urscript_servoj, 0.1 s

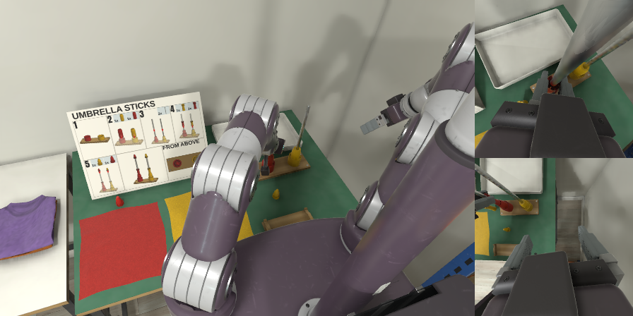R joints 52 13 23 103 49 36 -101, 391 -457 1051, 49 9 -87, 17 -99 0, 94. L joints -38 45 36 68 -1 -15 0, 537 -185 901, 56 -44 -70, -62 -78 0, 24. Torso joints 745. Base. Camera -156 227 1680, 63 -26 -74, -33 -94 5
servoj([0.9139, 0.2356, 0.3976, 1.8052, 0.8493, 0.6223, -1.7692]) # right
rq_move(0) # right
servoj([-0.6636, 0.7878, 0.6211, 1.1934, -0.0110, -0.2618, 0.0042]) # left
rq_move(189) # left
set_torso([0.745])
set_base([0.000, 0.000, 0.0000])

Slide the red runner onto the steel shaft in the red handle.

servoj([0.9133, 0.2377, 0.3971, 1.8034, 0.8484, 0.6226, -1.7678]) # right
servoj([-0.6644, 0.8011, 0.6218, 1.1847, -0.0083, -0.2679, 0.0020]) # left
rq_move(217) # left
set_base([0.000, 0.000, -0.0001])
